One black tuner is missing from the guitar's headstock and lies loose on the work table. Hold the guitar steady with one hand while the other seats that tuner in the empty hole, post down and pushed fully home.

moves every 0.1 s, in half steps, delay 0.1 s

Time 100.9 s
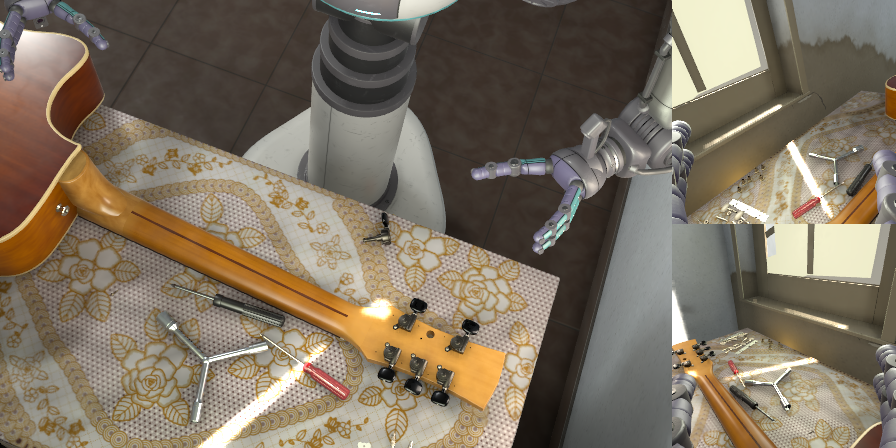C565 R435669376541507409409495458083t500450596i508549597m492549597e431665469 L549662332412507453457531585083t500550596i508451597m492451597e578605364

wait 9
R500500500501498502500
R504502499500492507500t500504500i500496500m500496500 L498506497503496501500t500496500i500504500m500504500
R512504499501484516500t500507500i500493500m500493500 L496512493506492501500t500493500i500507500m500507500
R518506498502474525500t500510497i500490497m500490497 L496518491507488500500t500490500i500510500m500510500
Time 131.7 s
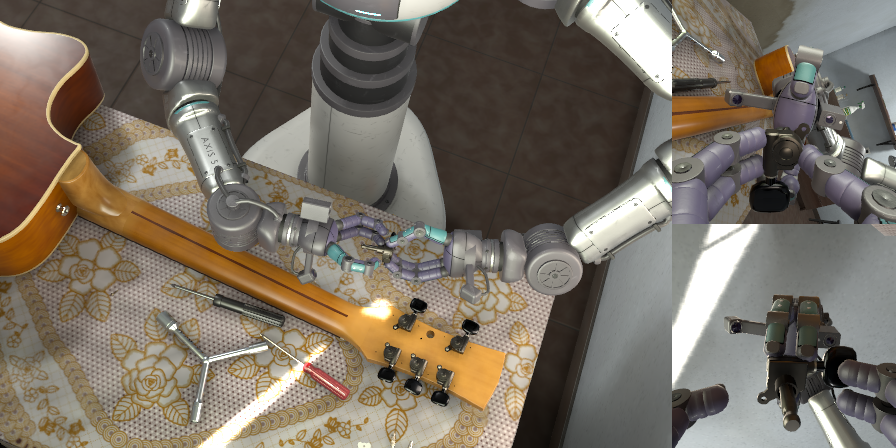C565 R523699335597496477521558579047t500470584i508528586m492528585e463697397 L526699335401510508495413549013t500512595i508487596m492487596e603658355

R457508512503504505500e459496515 L538494489499500496500
R450514512513508513500e443490519 L541496485498498482500
R452518508522514522500 L532500483496494469500
R458518506525518527500 L517504486493494461500
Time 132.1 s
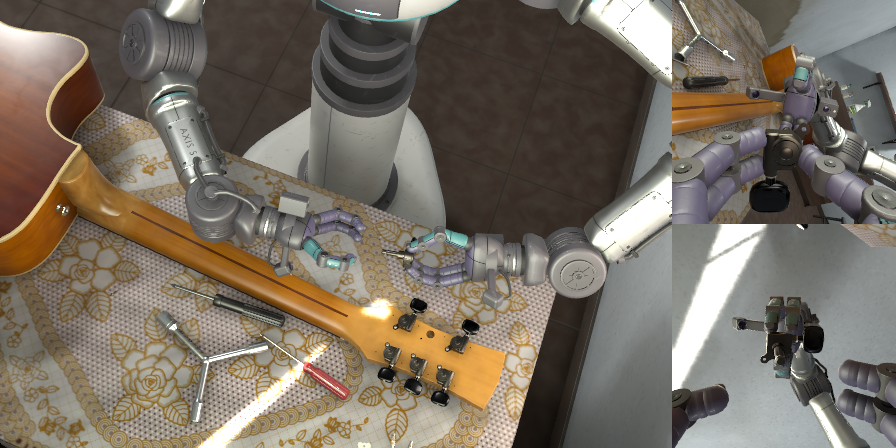C565 R515701337596502474521555581047t500470584i508528586m492528585e455696401 L533698333402516507489414550013t500512595i508487596m492487596e607656358

R463518506527518530500 L507506488493494457500
R464520504528518532500 L504506488493492457500
R466520503530520531500 L504506488493492457500
R466518503530520531500 L502506489494492456500
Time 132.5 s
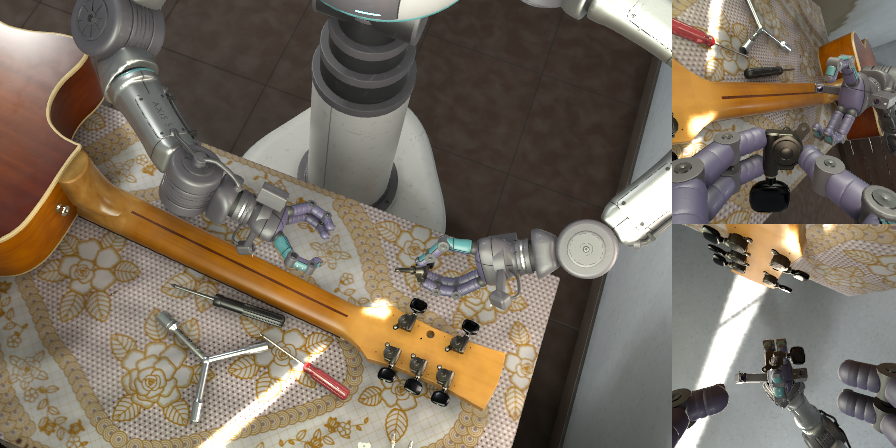C565 R507706338589529464522542588047t500470584i508528586m492528585e443689403 L535700330411546501461424553013t500512595i508487596m492487596e608650360

R466520503530518531500 L501506487494492456500
R466520503530518531500 L503506486492492455500
R466520503530520531500 L504506488492492455500
R466520503530520531500 L502506489494492456500
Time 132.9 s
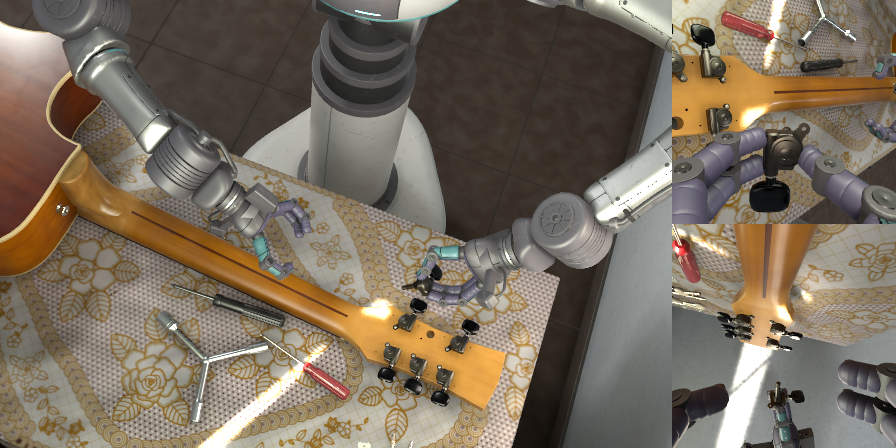C565 R499710339573556462527527592047t500470584i508528586m492528585e436679400 L536702327432573493436445553013t500512595i508487596m492487596e599634355

R467520501530520531500 L501508487494492456500
R468520502530520531500 L499508488492492455500
R471520503528518532500 L501508490493494457500
R476526499525516527500 L501508490493494457500
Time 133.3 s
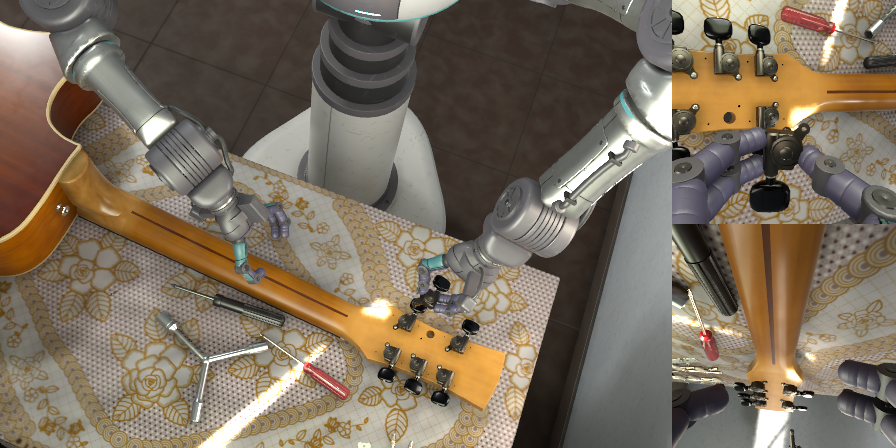C565 R491715340552579468536513592047t500470584i508528586m492528585e435672397 L537704324460591484418473551013t500512595i508487596m492487596e576619351

R485534496522514522500e523504480 L499508488494492458500
R498542494514508514500 L499508491496494462500
R512546492506504506500 L500510493497496466500
R513540491 L500516493496496472500
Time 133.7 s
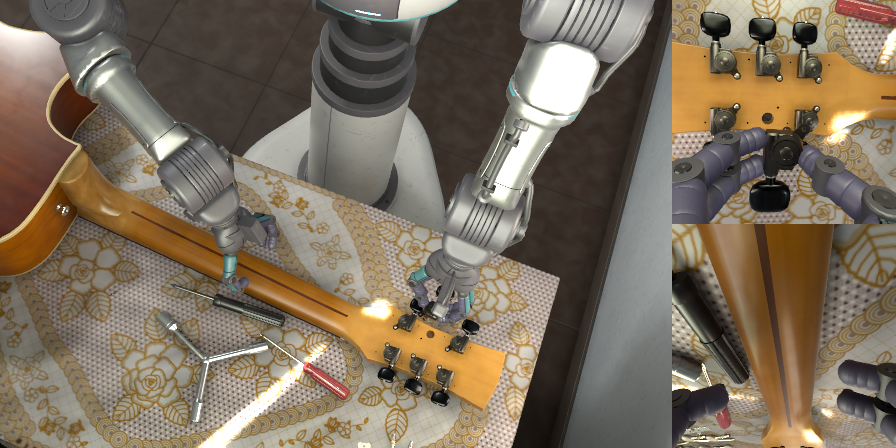C565 R487722339536590477543506590047t500470584i508528586m492528585e440672392 L538706322488597479412499547013t500512595i508487596m492487596e550615354

R512530492 L501522494496496479500
R507514496 L502526496498498489500t500483492
L503526498499500496500
R501500502 L504516499
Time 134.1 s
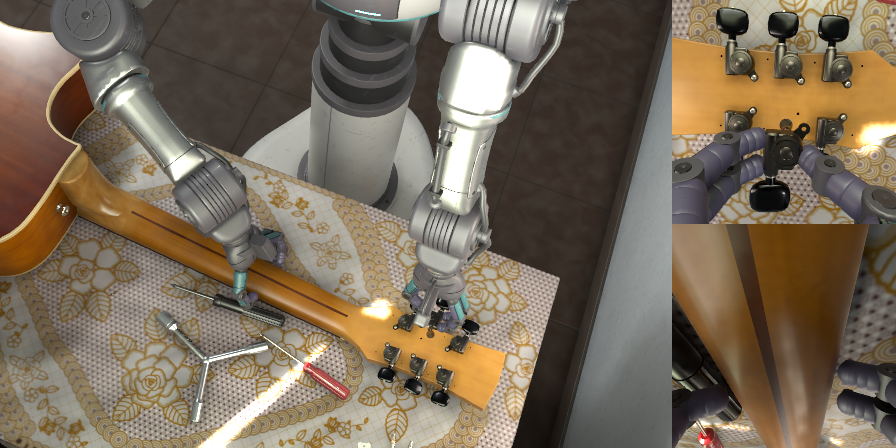C565 R490730338535591478544505590047t500470584i508528586m492528585e444675390 L538710320507597476412517544013t500512595i508487596m492487596e538620356

hold
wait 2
Rt500506499i500497499m500497499
Rt500508499i500496499m500495499
Rt500507500
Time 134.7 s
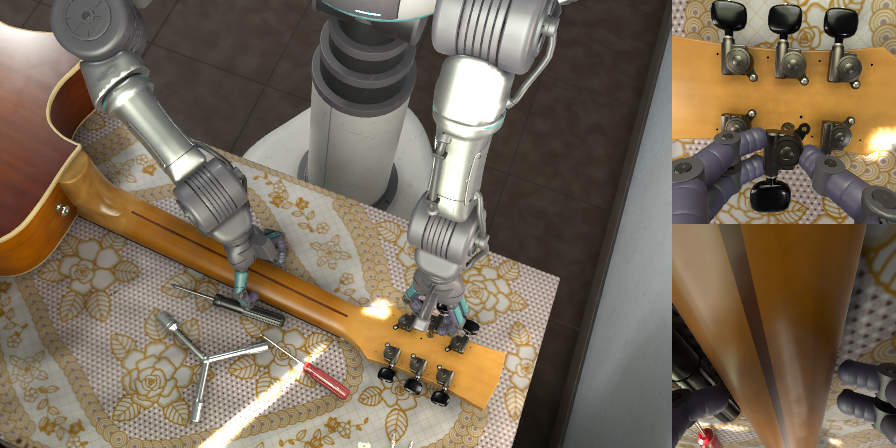C565 R490730338535591478544505590046t500471584i508528585m492528585e444675390 L539713320508597476412518544014t500512595i508487596m492487596e537622355

Rt500501500i500499500m500495500
Rm500499500
R500500500t500505499i500495499m500496499
Rt500509497i500492498m500493498
Rt500510497i500491498m500492498
Rt500511496i500491497m500491497
Ri500491498
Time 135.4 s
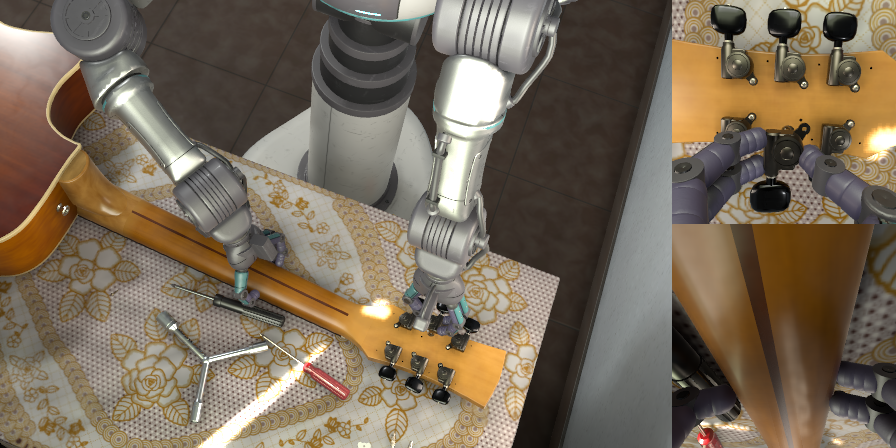C565 R490730338535591478544505590041t500473584i508526585m492524585e444675390 L539713320508597476412518544014t500512595i508487596m492487596e537622355

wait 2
L502506503502500503500
L506514506506502506500
L505518504
L503520501
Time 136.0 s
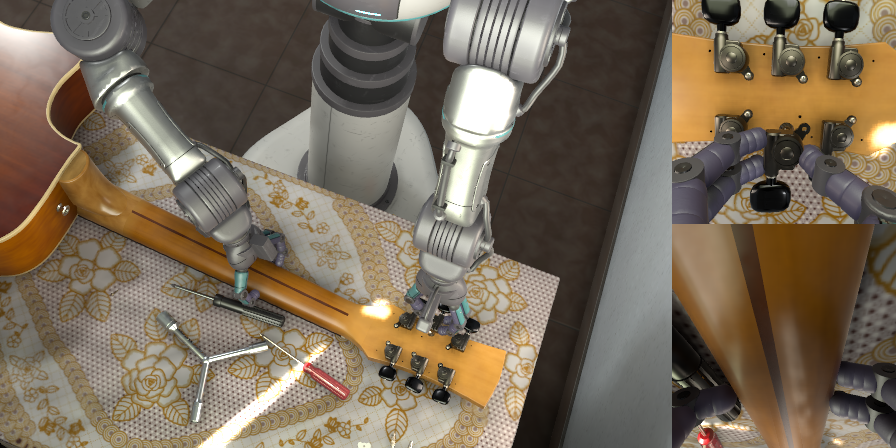C565 R490730338535591478544505590041t500474584i508526585m492524585e444675390 L539715321505598479412515546014t500512595i508487596m492487596e539622353

L502520499
L503516498
L503514501
L503510501
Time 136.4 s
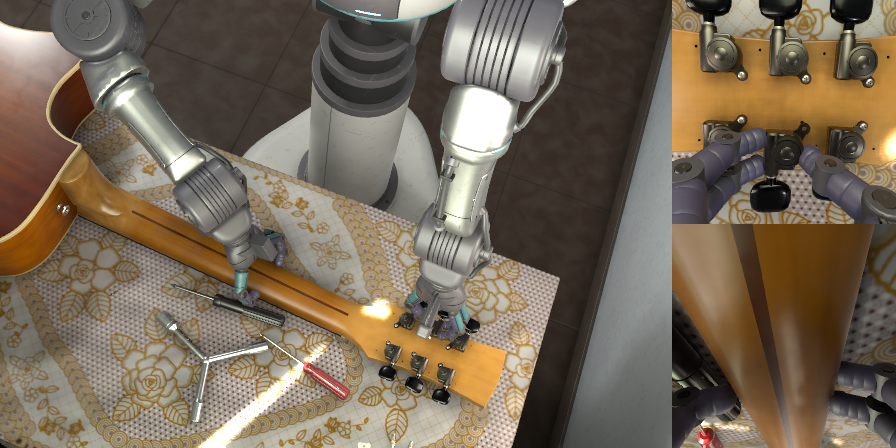C565 R490730338535591478544505590041t500474584i508526585m492524585e444675390 L540719320505598479412515546014t500512595i508487596m492487596e539626351

L500506500
L500502500
hold
hold
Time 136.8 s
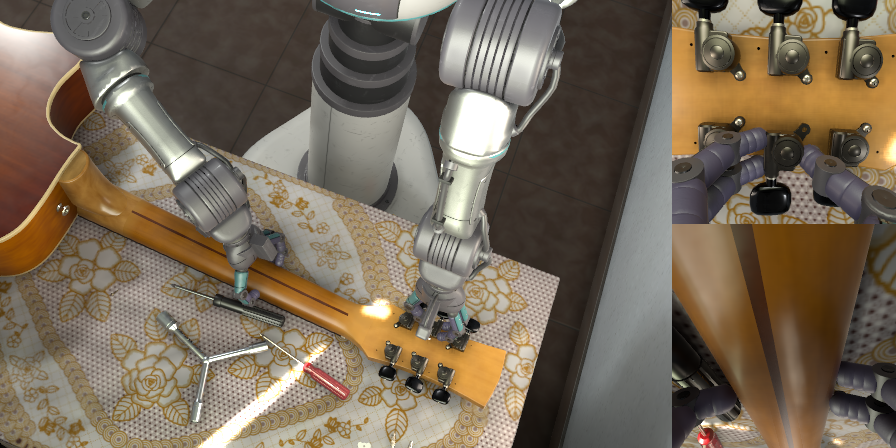C565 R490730338535591478544505590041t500474584i508526585m492524585e444675390 L540720320505598479412515546013t500512595i508487596m492488596e539627351

L500502500503500501500
L501502497510500501500
L501502497510498501500
hold
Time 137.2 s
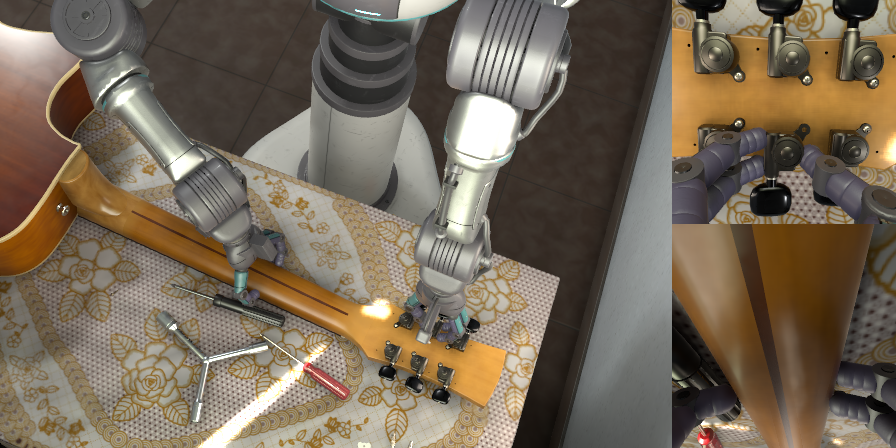C565 R490730338535591478544505590041t500474584i508526585m492524585e444675390 L540720320505598483412513546013t500512595i508487596m492488595e540627350

L501502497500500500500
hold
L502504499496500501500
L501502502491502501500
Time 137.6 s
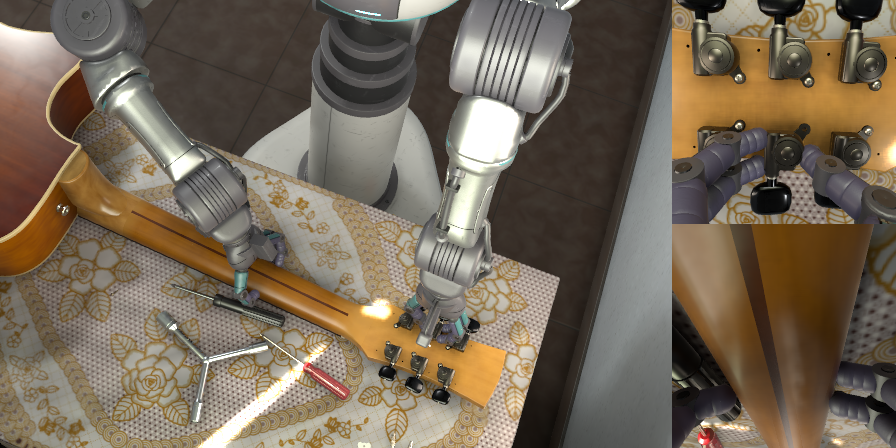C565 R490730338535591478544505590041t500473584i508526585m492524585e444675390 L540720320505598483412512546013t500512595i508487596m492488595e541627349

L501502502493502500500
L501504502
L501506502
L500506500498504501500
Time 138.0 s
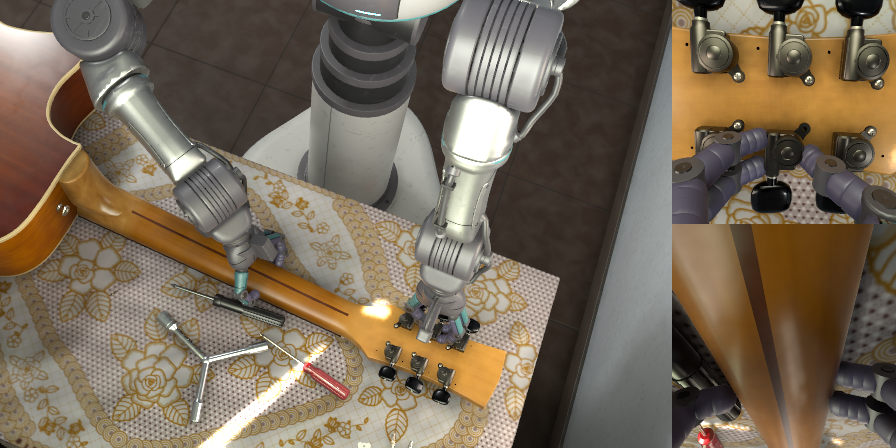C565 R490730338535591478544505590040t500473584i508526585m492524584e444675390 L540721320505598479412514546013t500512595i508487596m492488596e540628350

L500506500500506500500
L500506500502506499500
L502508499502504499500
L503508501502504499500
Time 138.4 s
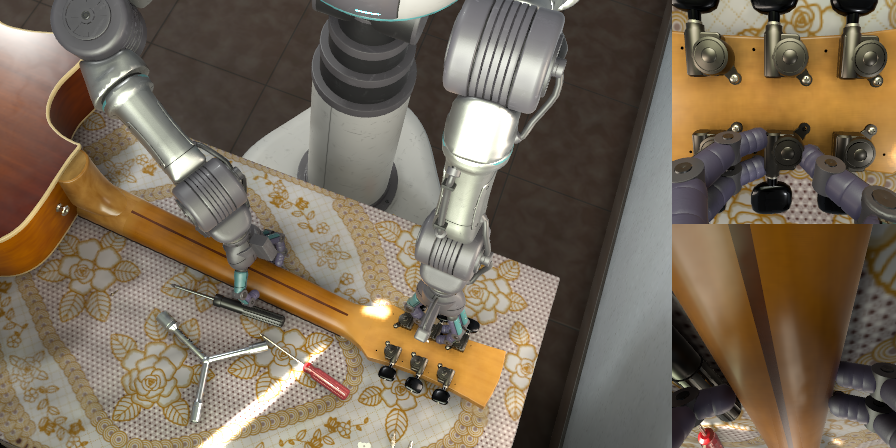C565 R490730338535591478544505590040t500473584i508526585m492524584e444675390 L540722320504598479414514549013t500512595i508487596m492488595e540628350

L503506501i500516493m500512496
L501504502498502501500
L501502502
hold
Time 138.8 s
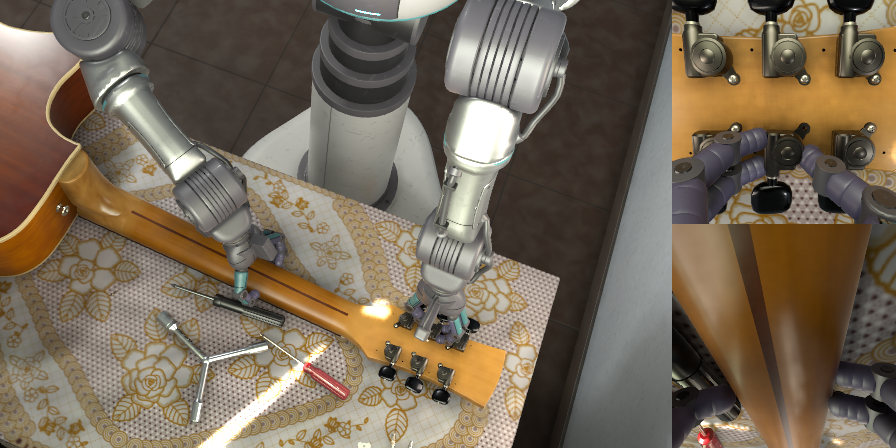C565 R490730338535591478544505590040t500473584i508526585m492524584e444675390 L540721320503598478415514550013t500512595i508487596m492488595e540628349

hold
Lt500490497i500508497m500506499
Lt500499500i500501500m500501500
Lt500501500i500499500m500499500
hold
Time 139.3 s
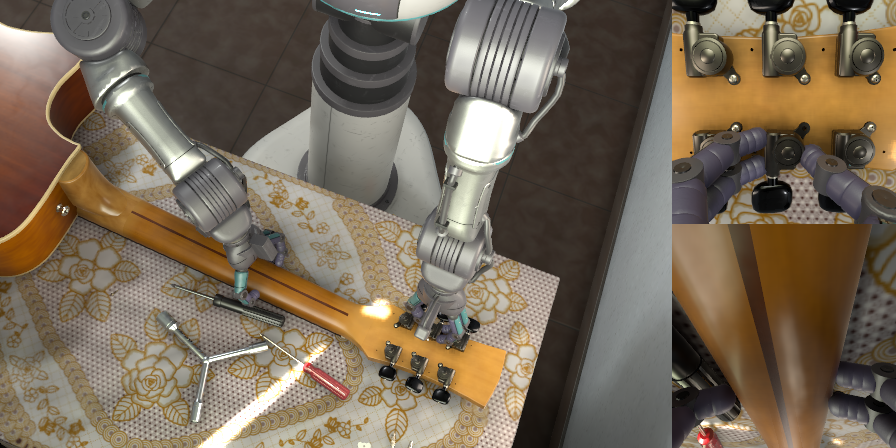C565 R490730338535591478544505590040t500473584i508526585m492524584e444675390 L540721320503598478415514550015t500513596i508486596m492487596e540628350

Lt500501500i500499500m500499500
Lt500501500m500498500
Lt500503500i500498500m500497500
hold
